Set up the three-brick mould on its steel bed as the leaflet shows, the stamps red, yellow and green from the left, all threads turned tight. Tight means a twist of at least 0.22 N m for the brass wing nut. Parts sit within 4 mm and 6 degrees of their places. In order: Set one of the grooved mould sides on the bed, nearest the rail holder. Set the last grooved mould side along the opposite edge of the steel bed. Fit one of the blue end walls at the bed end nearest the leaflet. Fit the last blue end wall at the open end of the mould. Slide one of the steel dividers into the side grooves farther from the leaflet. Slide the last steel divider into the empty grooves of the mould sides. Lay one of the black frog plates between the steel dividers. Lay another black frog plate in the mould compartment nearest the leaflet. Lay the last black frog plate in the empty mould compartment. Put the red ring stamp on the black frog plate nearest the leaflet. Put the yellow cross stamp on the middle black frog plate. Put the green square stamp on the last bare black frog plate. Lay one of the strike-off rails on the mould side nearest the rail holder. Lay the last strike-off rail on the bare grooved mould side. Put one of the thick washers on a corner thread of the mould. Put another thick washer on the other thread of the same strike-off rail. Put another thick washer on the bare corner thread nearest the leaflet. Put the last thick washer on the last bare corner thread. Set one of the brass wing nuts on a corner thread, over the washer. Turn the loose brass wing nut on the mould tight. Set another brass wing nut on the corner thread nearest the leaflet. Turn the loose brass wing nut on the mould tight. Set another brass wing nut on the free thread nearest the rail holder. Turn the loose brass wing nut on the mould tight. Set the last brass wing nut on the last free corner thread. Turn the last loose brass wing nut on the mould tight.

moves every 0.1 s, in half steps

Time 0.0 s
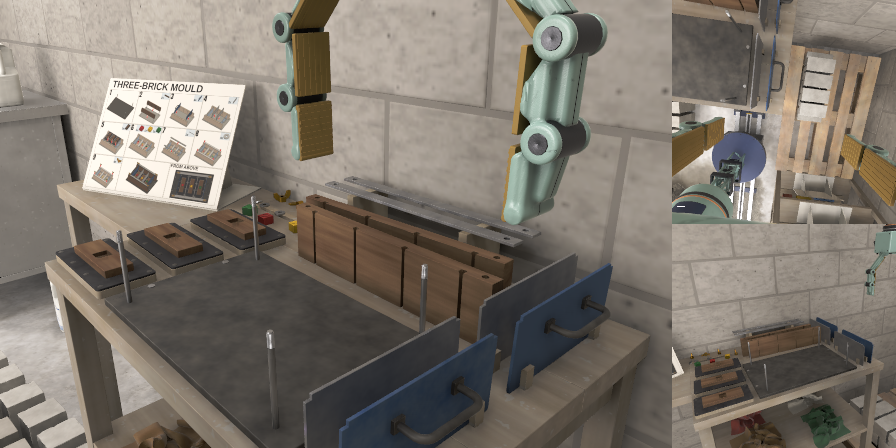C520 R508527344500600500564500423176e425359331

hold
B505500503
B517500511
B533500522
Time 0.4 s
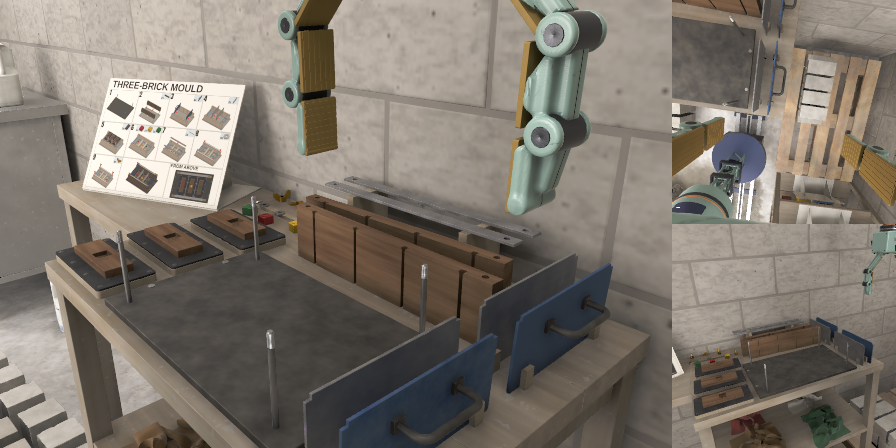C520 R510527350501600501565500424176e427359333

B544500529
B547499531
B540498526
B526498517
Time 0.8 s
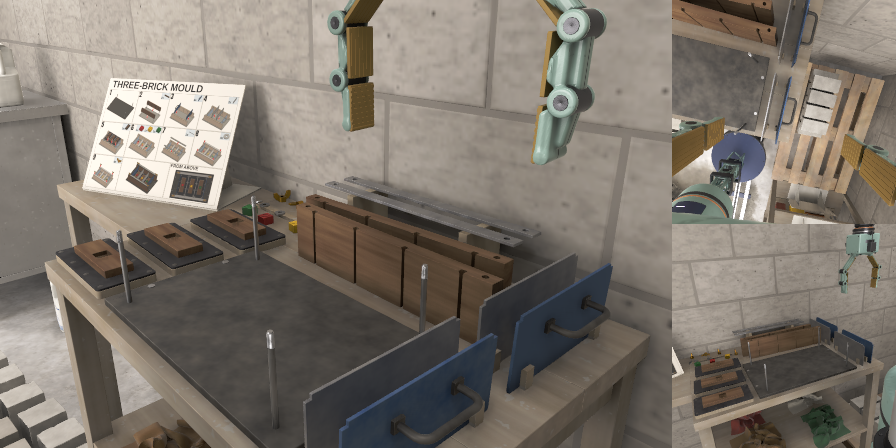C520 R520527373500600499571500429176e438359352

hold
hold
hold
hold
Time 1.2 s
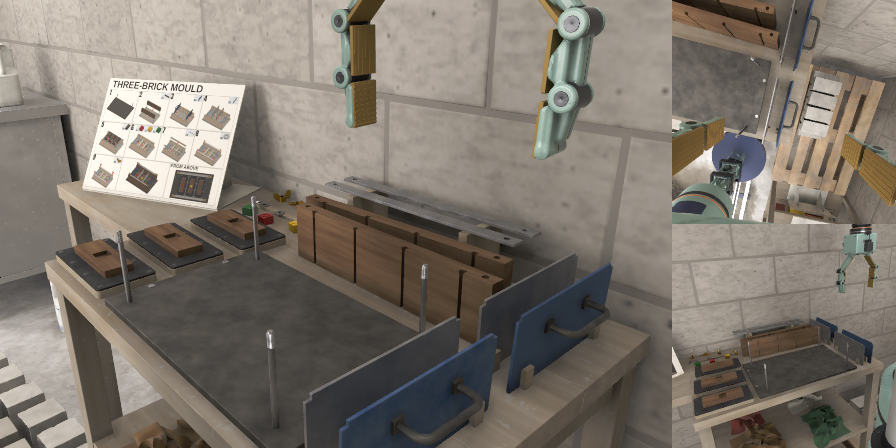C520 R521527376500600500571500430176e440359354

hold
hold
R500502500
R500512500e500512500
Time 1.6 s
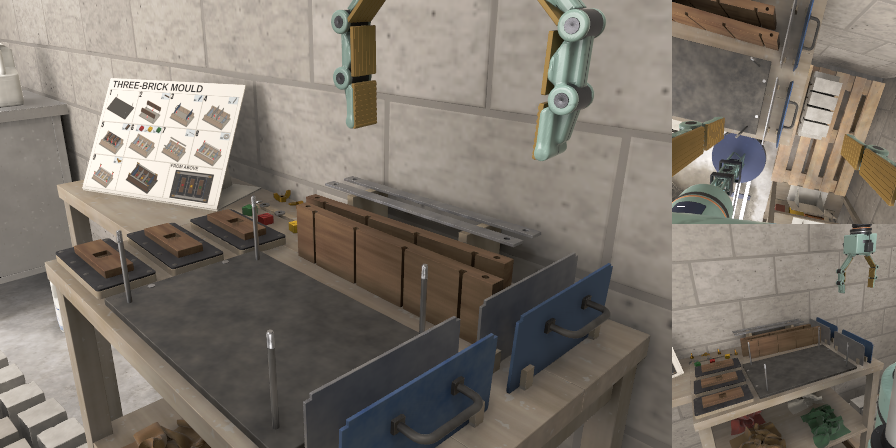C520 R521527376500600500571500430176e440359354

R500528500e500528500
R500546500e501544501
R500554500e506550503
R500554500e504548501
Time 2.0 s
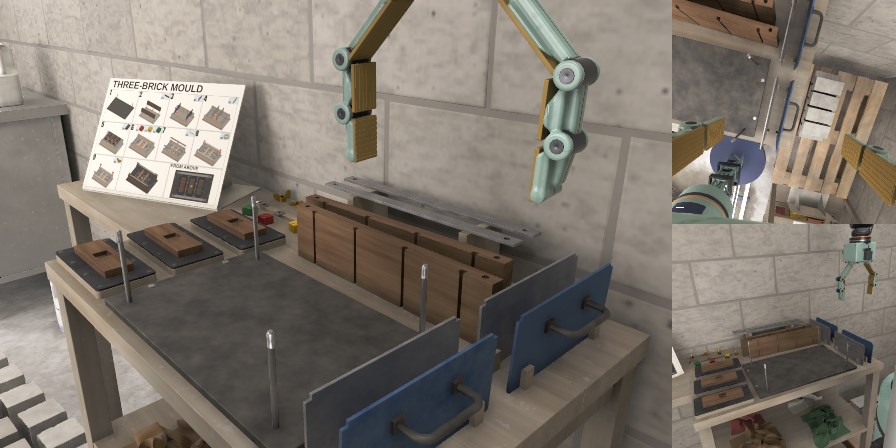C520 R521537376500600500571500430176e441367354

R500548500e501546501
R500544500e500544500
R500544500e500544500
R500544500e499542501
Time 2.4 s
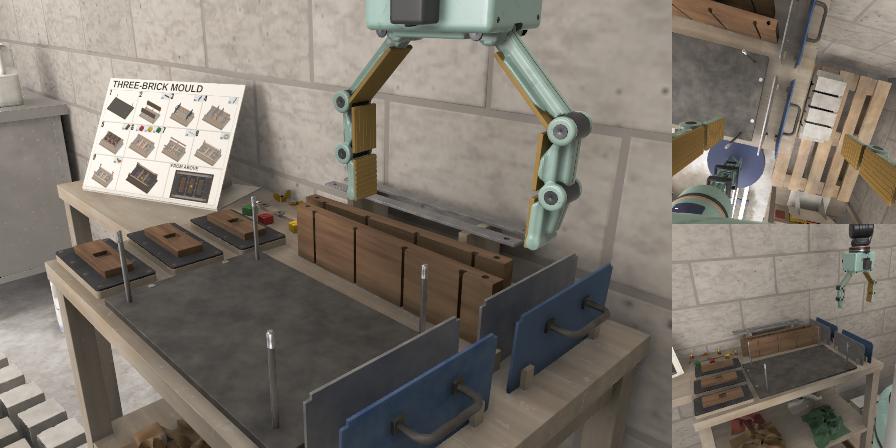C520 R521546376500600500571500430176e441376354

R500542500e497542500
R500534500e493540499
R500520500e490528499
hold
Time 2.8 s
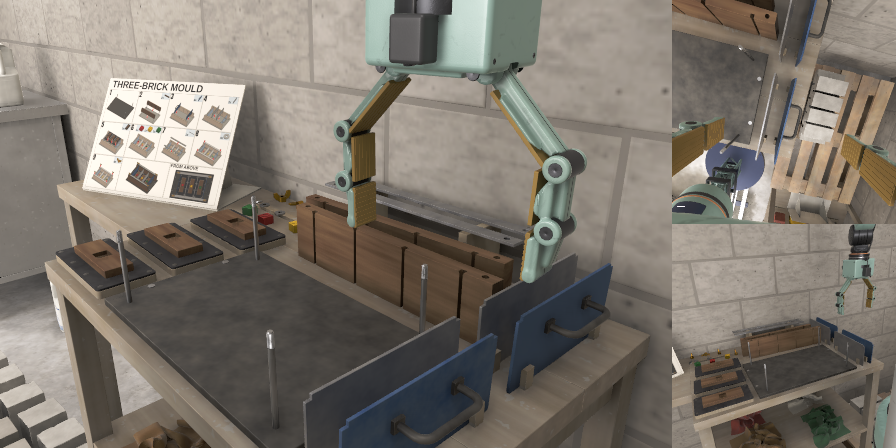C520 R521552376500600500571500430176e440384354

R500498500
hold
hold
R500502503500500500495
R498502513500494500500
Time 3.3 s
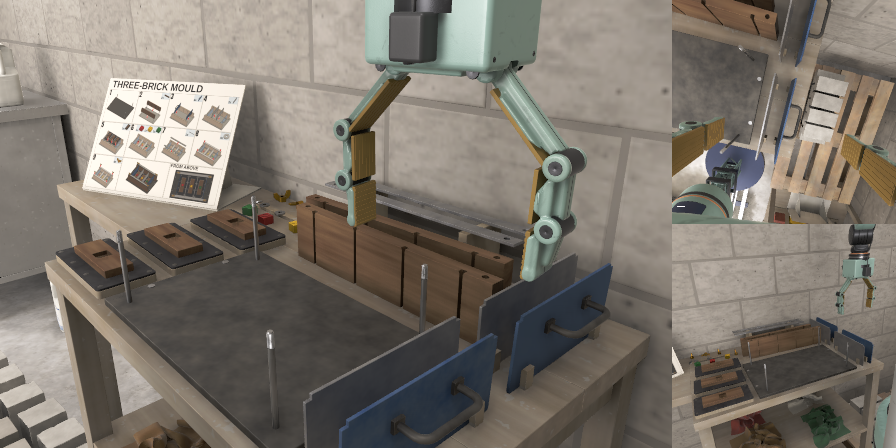C520 R521552376500600500571500430176e440384354

R500504528500488500480
R498506555500476500500
R498510581500464500476
R495512603500456500500
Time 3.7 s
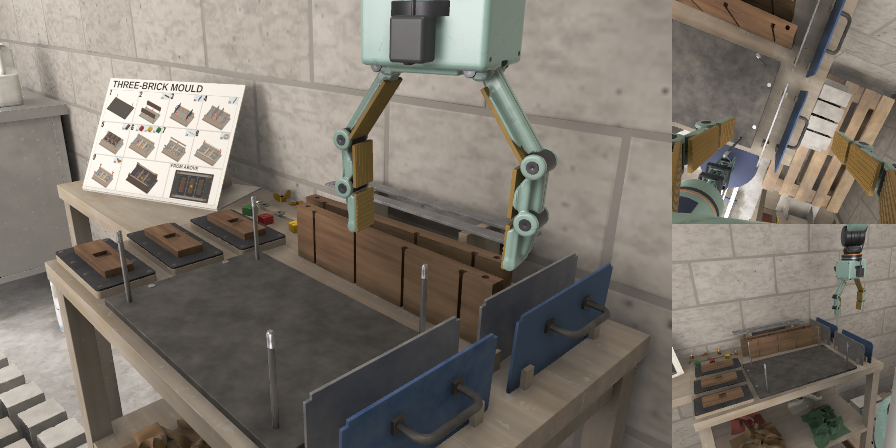C520 R521553386500600500582500442147e441386360

R495514612500452500473
R496512616501450499500
R496512616503448500473
R496514616503450500500
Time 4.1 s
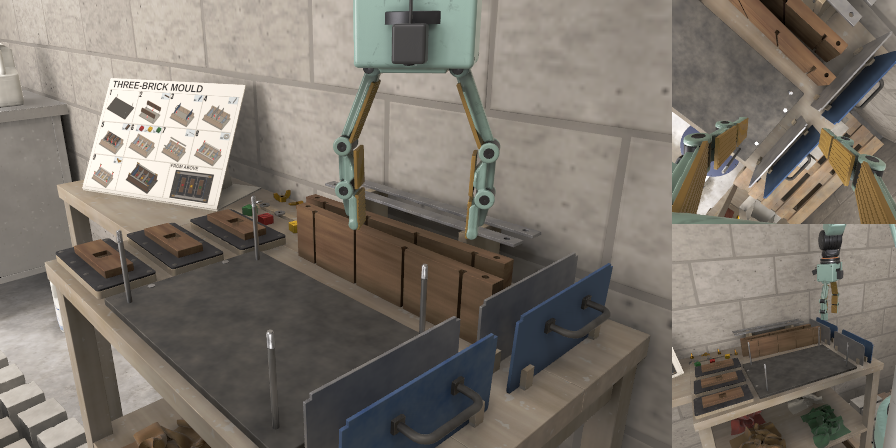C520 R520555410500600498597499475112e443390373

R496514613504450501472
R496512616504450501500
R496512616504450501478
R495516615504456499500
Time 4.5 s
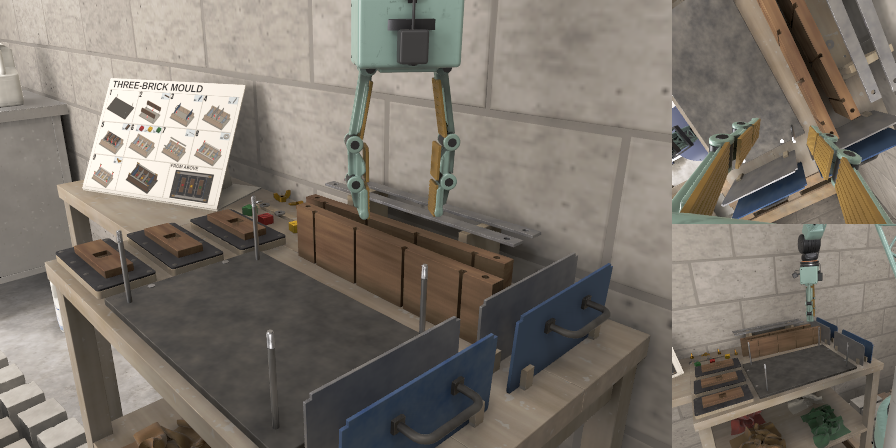C520 R519558433499600498599501510075e445396386

R496518613504460499478
R496524613504458499500
R498530609503452500470
R496538588503448500500
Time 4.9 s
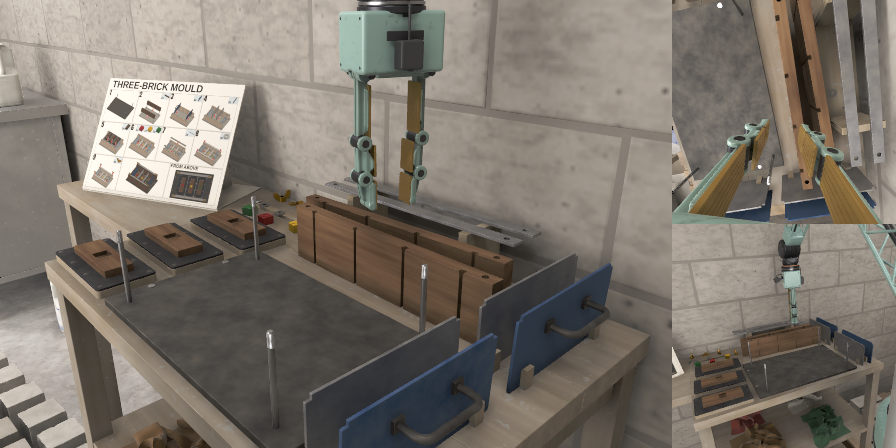C520 R518562453500600498593501536050e446403400

R498542564506450500487
R500538534506466500500
R501532513504484499500
R501516501504496499500
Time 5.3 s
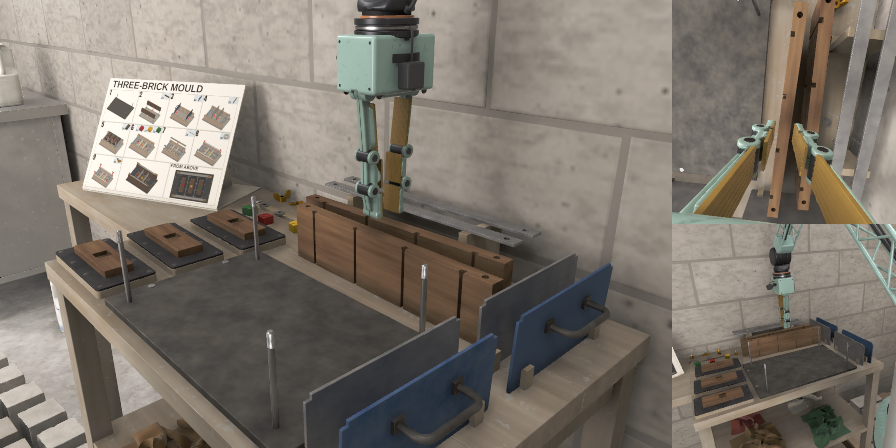C520 R517570465500600498578501562031e449410407

R501506499
hold
hold
R500510500
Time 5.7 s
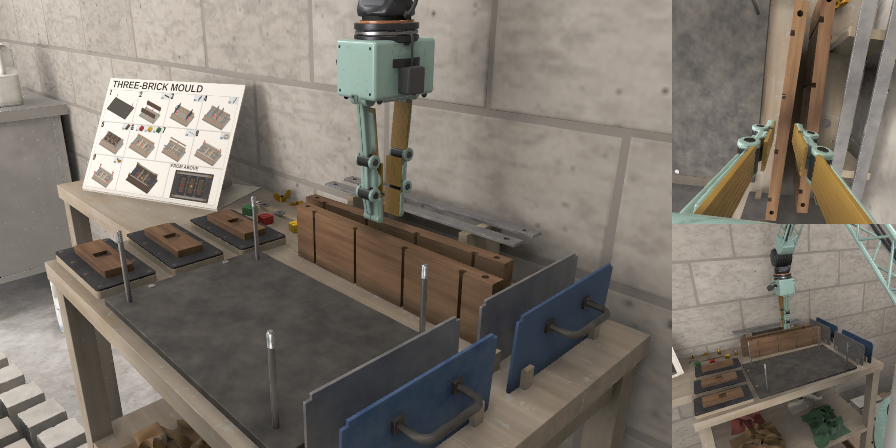C520 R517571465500600500578500562031e449409407

R500520500
R499534501
R499540501
R500538500
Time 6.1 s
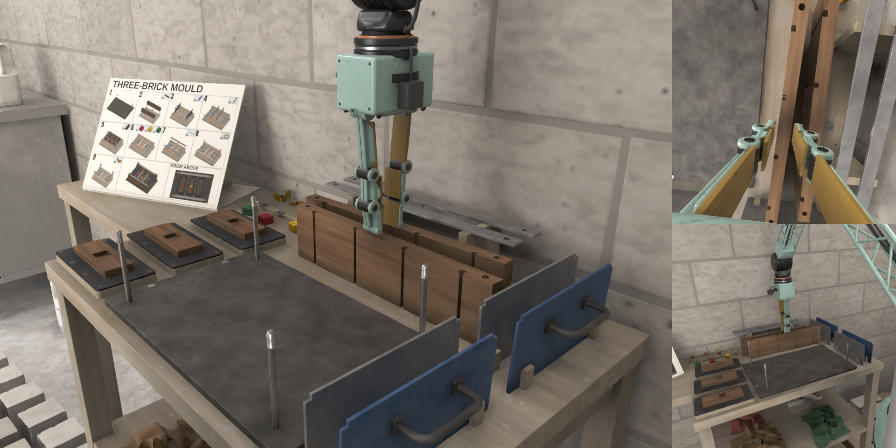C520 R517577465500600500578500562031e451412409

R501534501
R500530500
R500532500
R500528500
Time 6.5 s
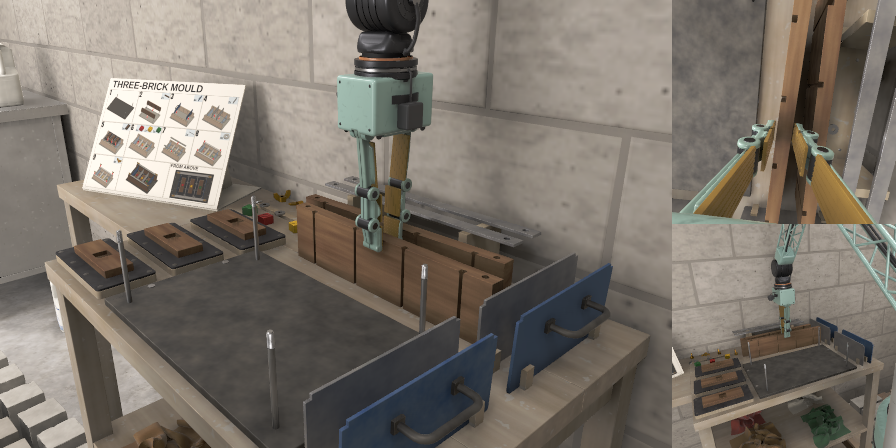C520 R517583465500600500578500562031e454416411

R500522500
hold
hold
R500500500
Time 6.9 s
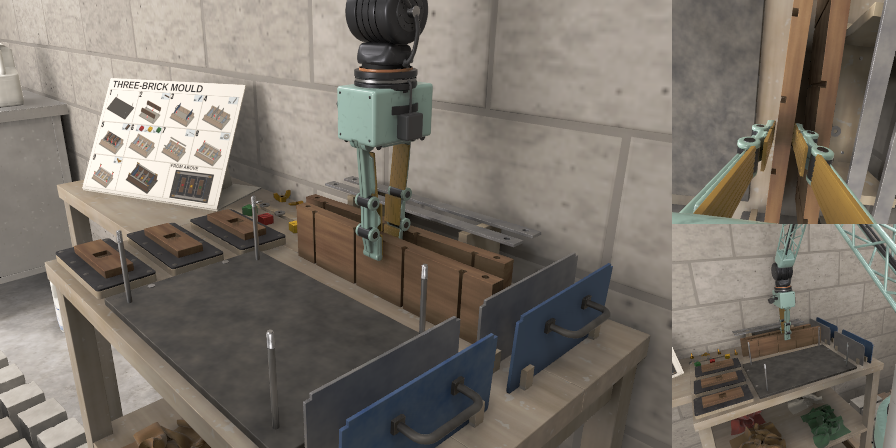C520 R517587465500600500578500562031e455417412

R500500500500500500484
hold
R500500500
hold
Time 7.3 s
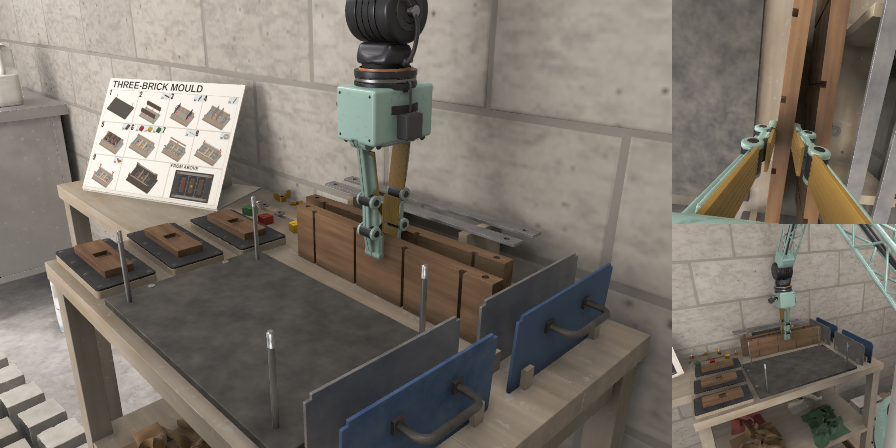C520 R517587465500600500578500562024e455417412

hold
hold
R500496500
R500484500
R500462500
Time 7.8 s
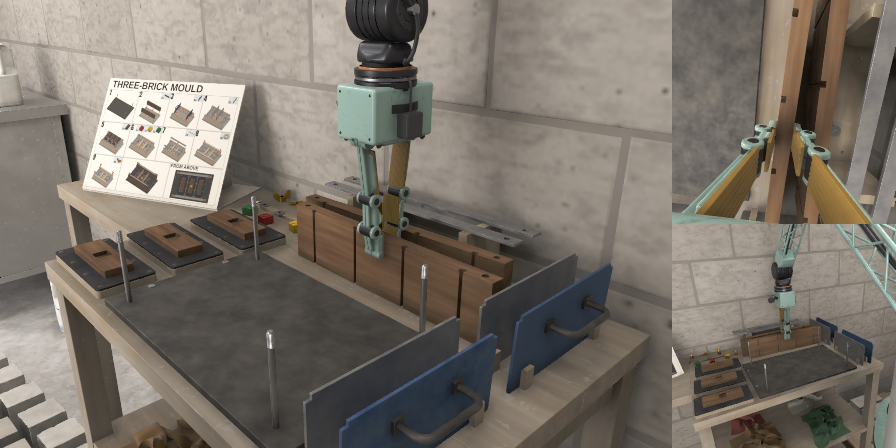C520 R517585465500600500578500562023e455417412

R500432500
R500406500
R500390500
R493388499
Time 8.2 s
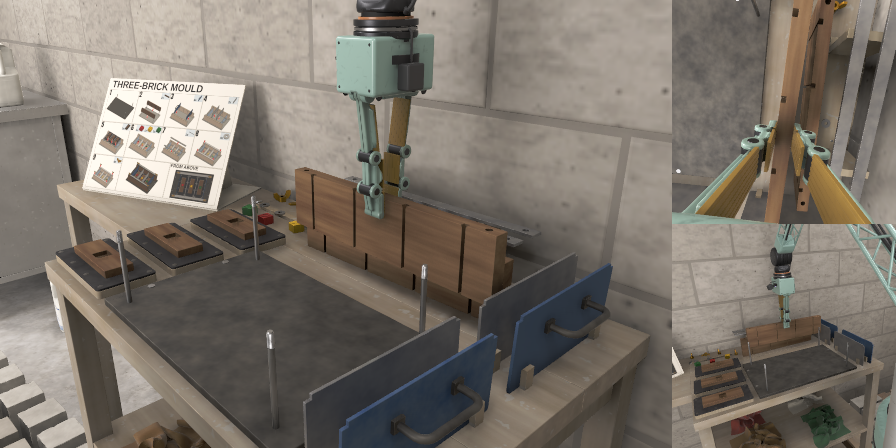C520 R517567465500600500578500562023e449409407

R483392494
R460406488500498500500
R435426480
R417456475500498500500
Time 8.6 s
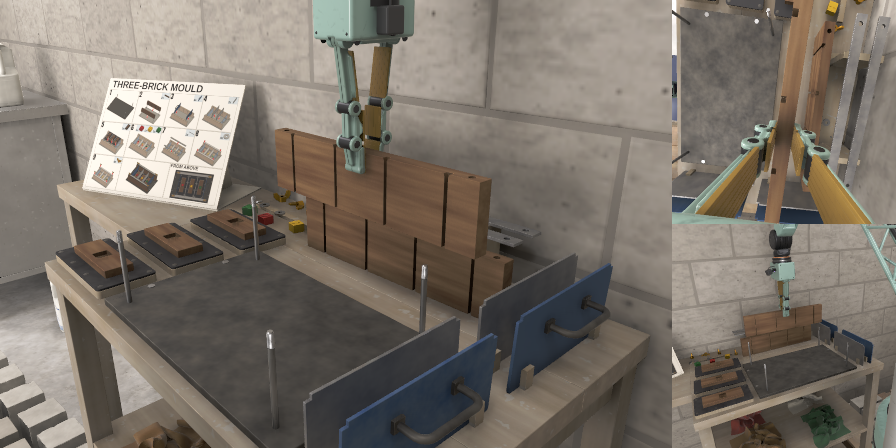C520 R507550462501600500578499563023e438397399

R415478474499498501500
R432496480
R459508487497498506500
R482510496
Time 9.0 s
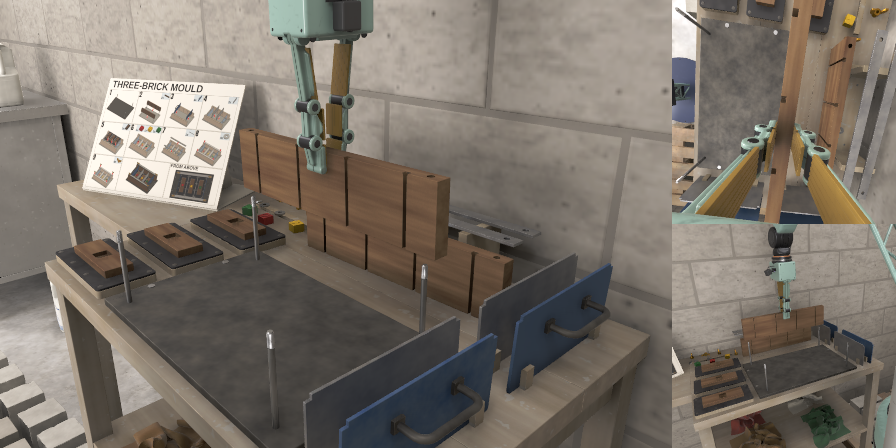C520 R496550458501600500577499564023e428391395

R494506500
hold
hold
hold
